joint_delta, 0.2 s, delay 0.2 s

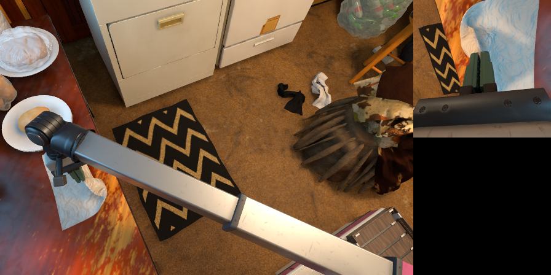R joints -129 95 385 383 17 -113 45, -889 933 868, 0 -41 -91, -100 2 0, 2. Camera -736 585 1641, 29 34 -90, 87 -48 10

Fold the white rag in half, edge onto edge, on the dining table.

R514501485486567557469498
